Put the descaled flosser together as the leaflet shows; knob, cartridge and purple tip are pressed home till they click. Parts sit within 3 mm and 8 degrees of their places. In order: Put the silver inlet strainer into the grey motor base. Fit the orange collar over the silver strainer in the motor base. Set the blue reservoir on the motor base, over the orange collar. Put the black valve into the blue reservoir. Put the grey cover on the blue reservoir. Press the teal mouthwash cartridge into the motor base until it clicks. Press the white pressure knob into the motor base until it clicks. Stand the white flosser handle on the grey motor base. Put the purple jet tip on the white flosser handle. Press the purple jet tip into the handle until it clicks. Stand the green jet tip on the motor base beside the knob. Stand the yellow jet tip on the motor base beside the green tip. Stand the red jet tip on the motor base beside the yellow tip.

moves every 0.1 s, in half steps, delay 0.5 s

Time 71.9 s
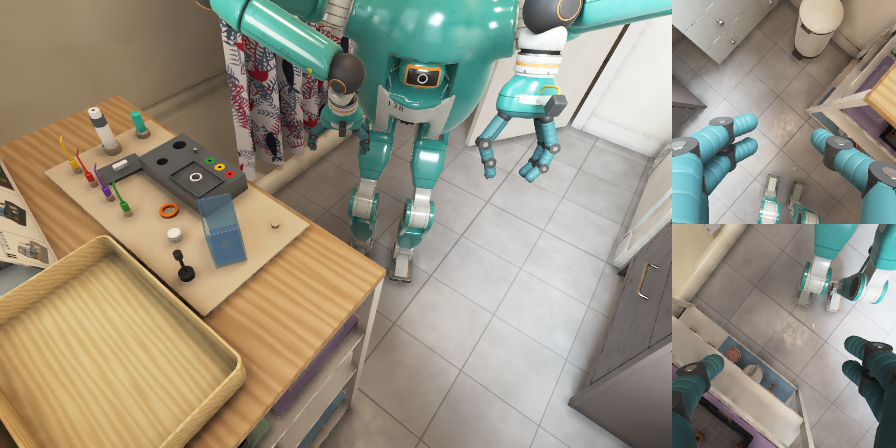C549 R507646440498595531600500504096t500441646i512555647m488555647e446563451 L574598374499593462400499499045t500532646i512470647m488470647e644540421

R505604468483488497500t500509494i500489490m500489490
R505604468483490497500t500509491i500489495m500489495
R505604468483490497500t500510488
R508600467486490496500t500511489e527564486
R506598471488492497500t500509493e529562490
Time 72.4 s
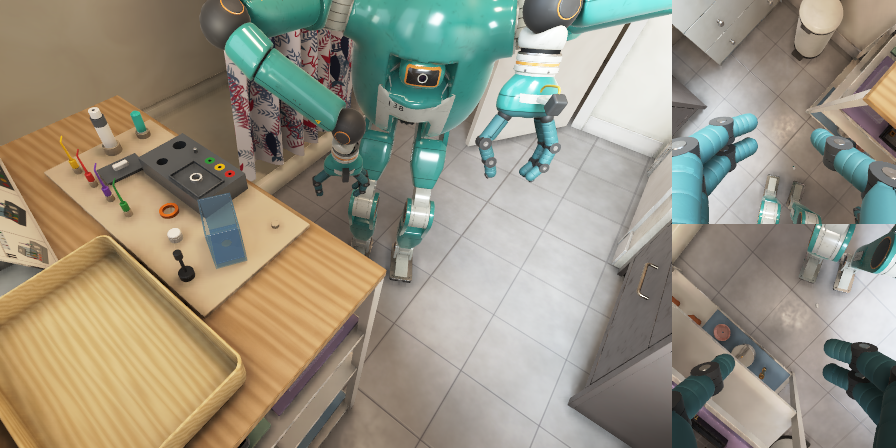C549 R508675431498598518599500514068t500451646i512536638m488536638e451579442 L574598374499593462400499499045t500532646i512470647m488470647e644540421

R504580474489494498500t500507497i500499500m500499500
R501556482494496499500t500506499
R501530491t500494503
Rt500503500
hold
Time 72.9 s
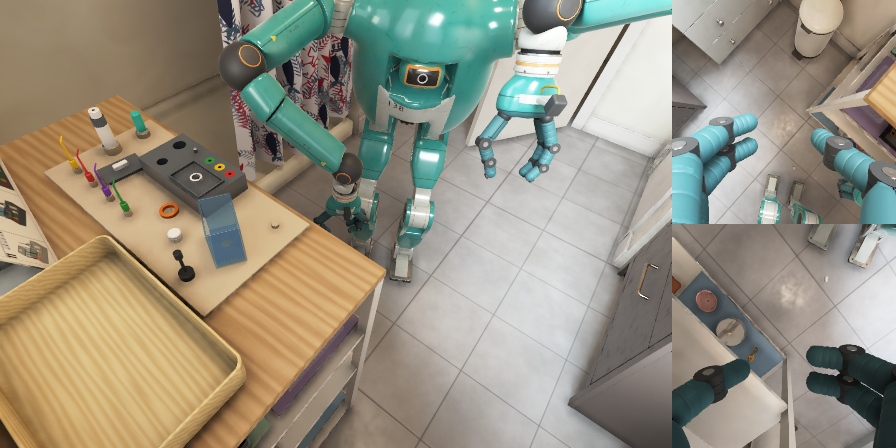C549 R510701422499600506597499523041t500466633i512524630m488524630e456594438 L574598374499593462400499499045t500532646i512470647m488470647e644540421

hold
hold
hold
hold
R498500499
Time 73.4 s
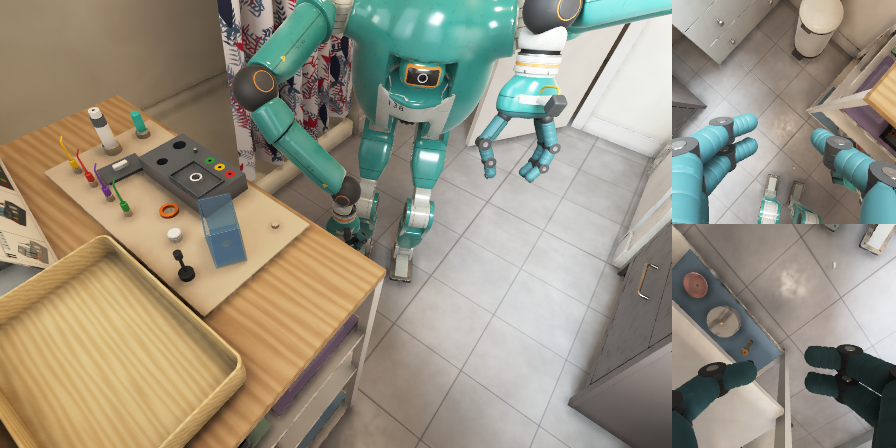C549 R511714418500600501597500526034t500472631i512523630m488523630e461603438 L574598374499593462400499499045t500532646i512470647m488470647e644539421

hold
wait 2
B497500500
B488500500
R502498501 B474500500
B460500500
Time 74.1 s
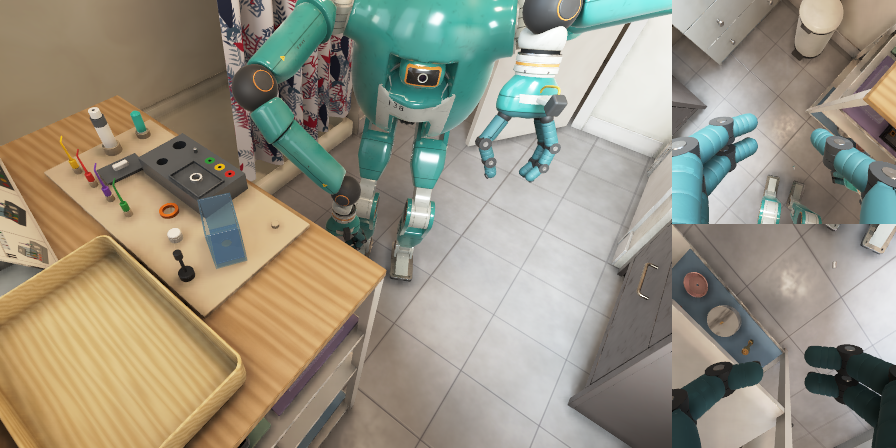C549 R511714418500600501597500526031t500475630i512523630m488523630e460603438 L574598374499593462400499499045t500532646i512470647m488470647e644539421

B450500500
B442500500
B439500499
B439500499
B442500500
B449500500
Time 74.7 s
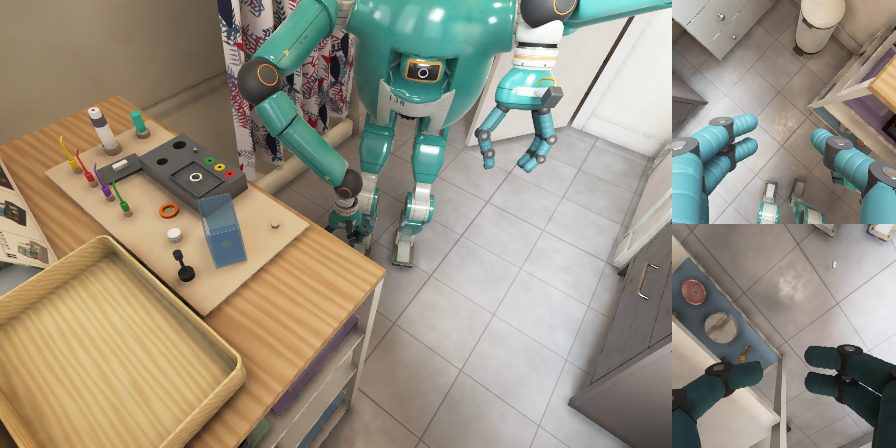C549 R513714430500600501597500526030t500475630i512523630m488523630e464603453 L576599386499593463400499499045t500532646i512470647m488470647e648539436

B459500500
B472500500
R498502496500500500500 B485500500
hold
hold
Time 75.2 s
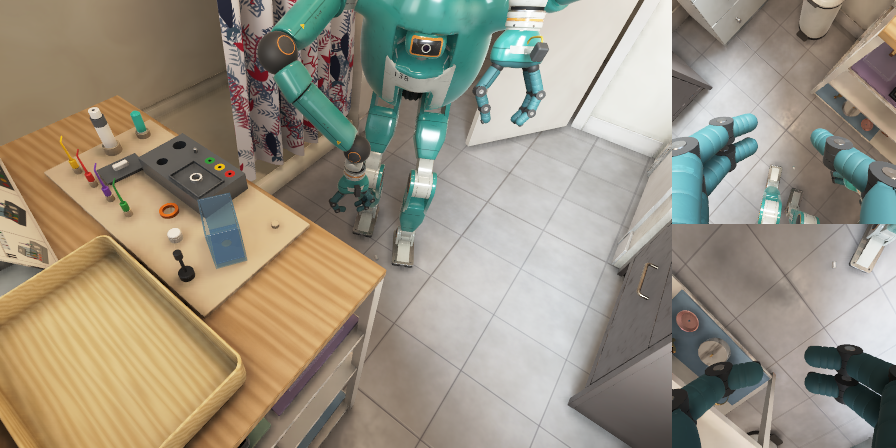C549 R520713462500600501597500526030t500476630i512523630m488523630e470603485 L583598419499593462400499499045t500532646i512470647m488470647e654539468

hold
hold
hold
hold
hold
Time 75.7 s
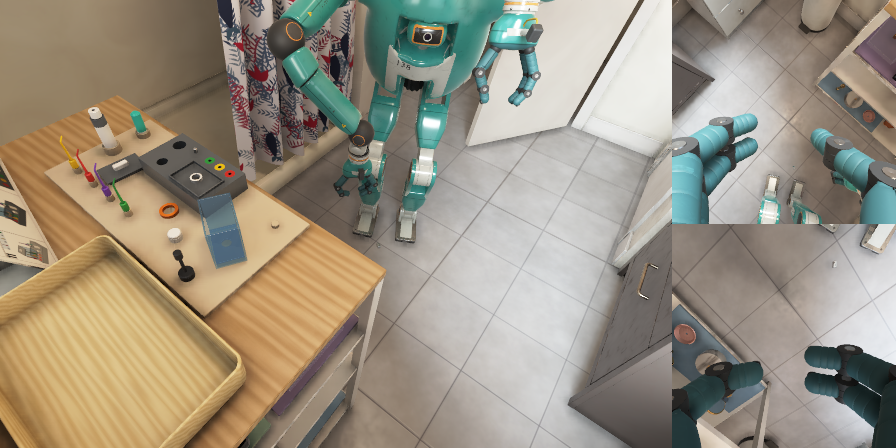C549 R522713473500600500597500526030t500476630i512523630m488523630e472603493 L585598429499593462400499500045t500532646i512470647m488470647e656539476

hold
R501506503e496510502 L500506500e501512494
R501514503e490528506 L500516500e504530486
R498524503e484542507 L501526498e506546482
R499530502e484548507 L501530498e506554482
R500536500500500500500e485554505 L500534500502500501500e505562480
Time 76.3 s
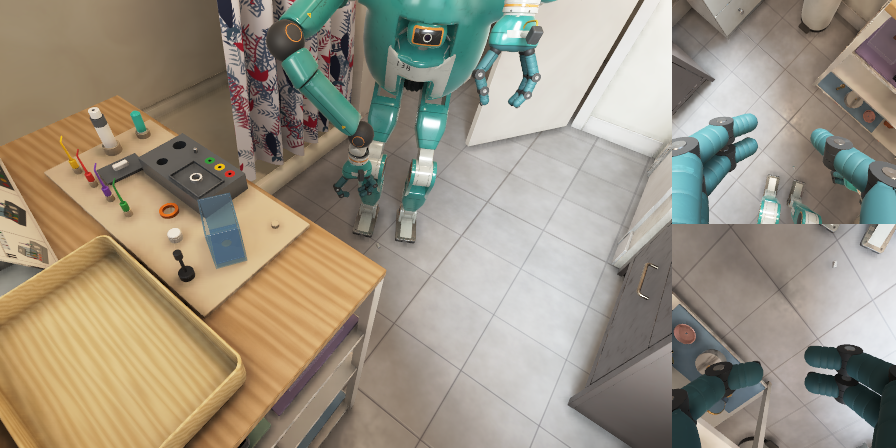C549 R522714472500600501597500526030t500476630i512523630m488523630e472603492 L585598429499593462400499499045t500532646i512470647m488470647e656539475

R502542501e488560505 L500542500e505566480
R500548500e490564506 L500550500e502566480
R498546499e490558506 L500546500e503562483
R498542499500500500500e491554504 L500540500e502558485
R500540500e492552502 L500538500e501554487
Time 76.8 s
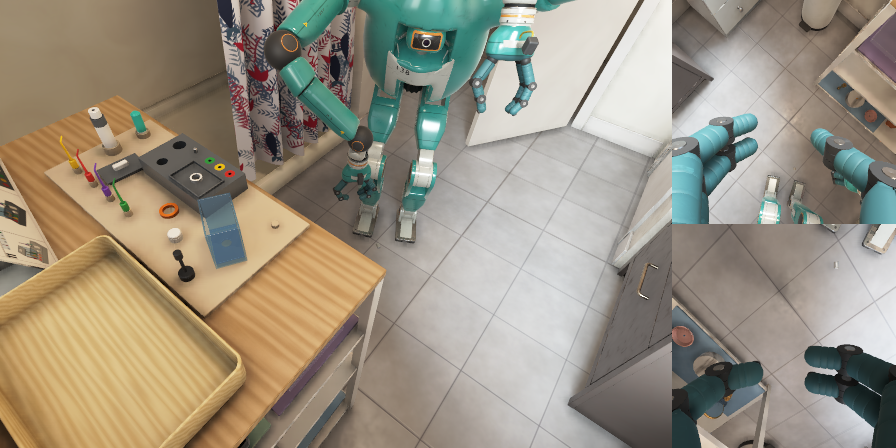C549 R522719473500600501597500526030t500476630i512523630m488523630e469611494 L585604428499593463400499500045t500532646i512470647m488470647e657548472

R500540500e492552502 L500540500e500554488
R500540500e492550502 L500540500e500554488
R500542500e493552503 L500542500e500554488
R500542500e495552501 L500542500e500554488
R500544500e495554501 L501544498e499556486
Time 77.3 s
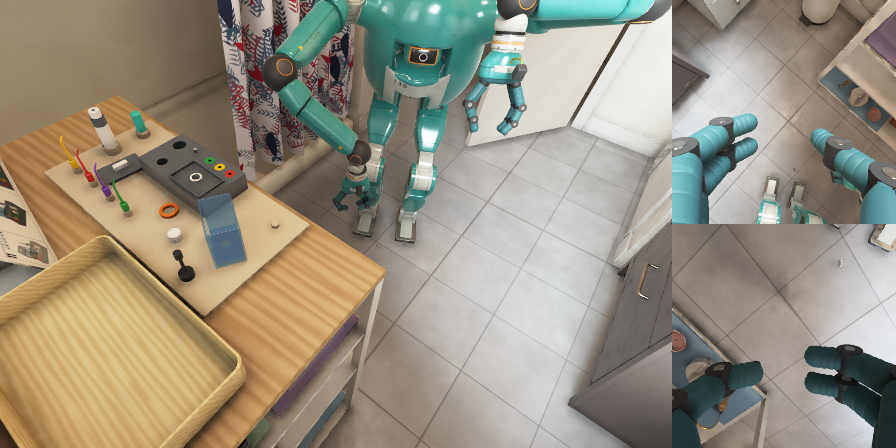C549 R522731473500600501597500526030t500476630i512523630m488523630e466627495 L585616428499593463400499500045t500532646i512470647m488470647e658566467

R501540498e495550501 L500540500e498554487
R500538500e495548501 L500538500e498550487
R500538500e495546501 L500540500e498548487
R500536500e494544499 L498536499e497546489
R498540499e494548499 L498538499e498550487
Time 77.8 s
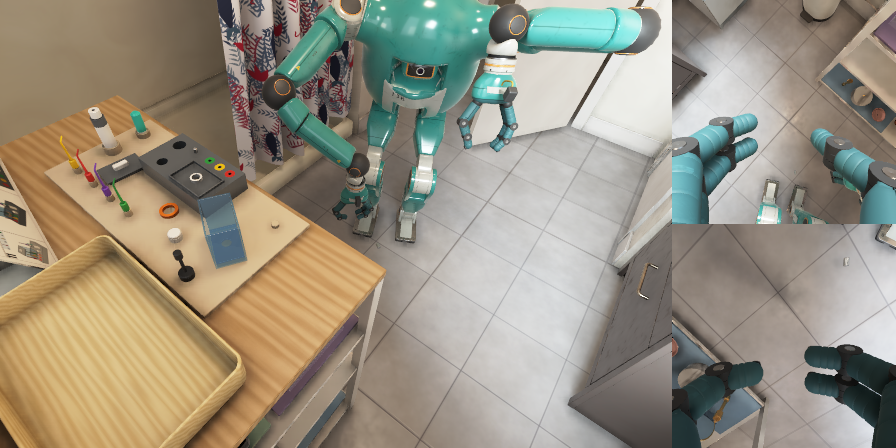C549 R522744473500600501597499526030t500476630i512523630m488523630e464644496 L585629428499593463400499499045t500532646i512470647m488470647e659584463

R498540499e494550499 L500540500e498552487
R500542500e493552500 L501542498e499554486
R502542501e494552499 L501540498e498552487
R500542500e494554499 L500542500e499554486
R499542497e494554499 L500542500e498556485
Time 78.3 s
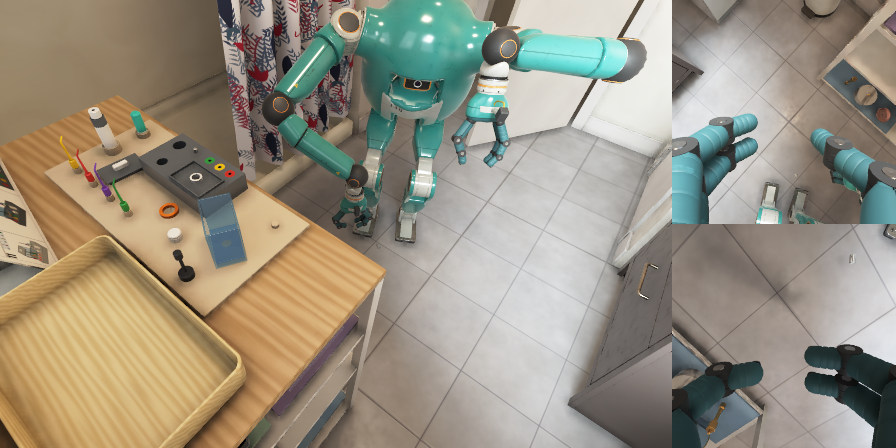C549 R522754473500600501597499526030t500476630i512523630m488523630e462657496 L585639428499593463400499500045t500532646i512470647m488470647e659597460

R500540500e492552498 L500540500e498554485
R500540500e492554498 L500540500e498556485
R498540499e492554498 L500540500e496556484
R500542500e492556498 L500542500e496556484
R500542500e492558498 L500542500e494558483
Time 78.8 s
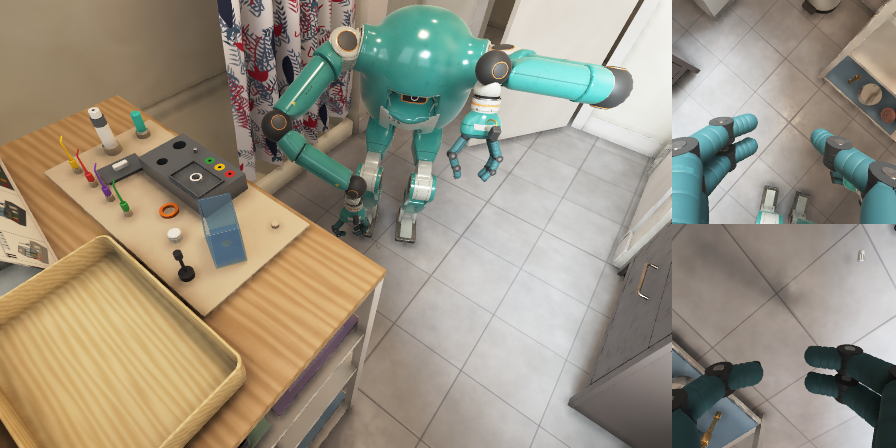C549 R522766473500600501597499526030t500476630i512523630m488523630e461672496 L585651428499593463400499500045t500532646i512470647m488470647e658612456

R500540500e491558499 L500540500498500499500e495560481
R501540498e491558499 L500540500e493560480
R499538497e491558499 L500536500e494558483
R500534500e491556499 L502532501e492558482
R500526500e489550498 L501524503e490552482
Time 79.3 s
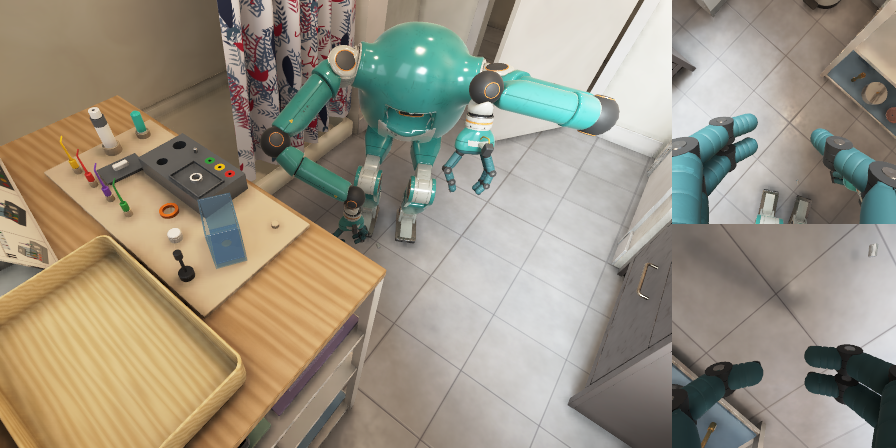C549 R522776473500600501597499526030t500476630i512523630m488523630e459684495 L585661428499593463400499499045t500532646i512470647m488470647e658625453

R498518499e492538502 L499518502e490540485
R498510499499500502500e496526507 L500510500e492526490
Re500512507 Le496512495
L500502500
R500502500
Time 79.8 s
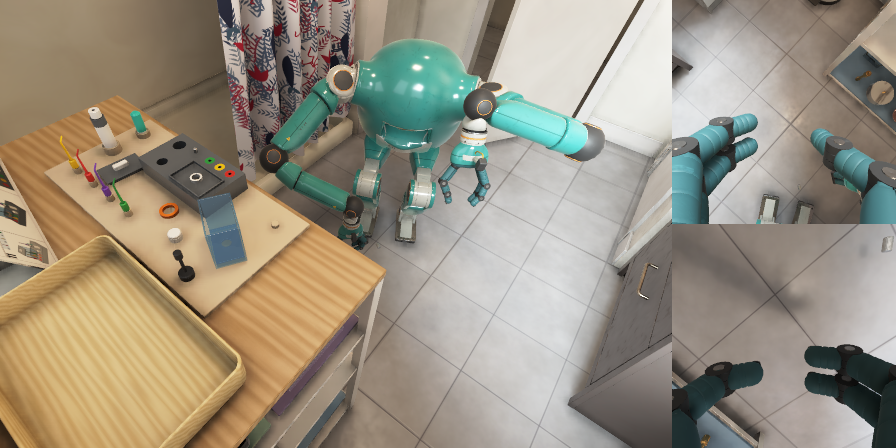C549 R522787473501600501597499526030t500476630i512523630m488523630e456702495 L585672428499593463400499500045t500532646i512470647m488470647e656643447

hold
L500502500
hold
hold
hold
